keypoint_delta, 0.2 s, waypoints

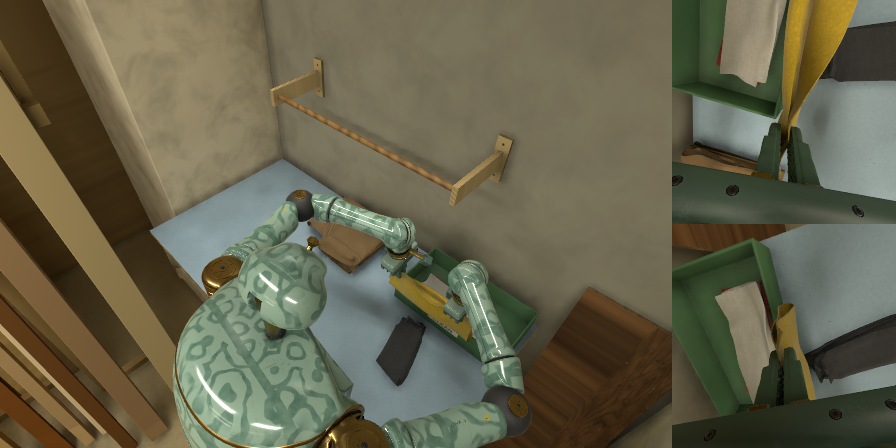R 325 974 612, 14 98 13, -72 19 -67, 3. L 174 974 768, 13 98 14, -71 19 -68, 9. Base. Camera 1158, -2 70 71, 100 2 0

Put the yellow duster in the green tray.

R542505497500499500506498506 L544505503509499505503500498 B500500500
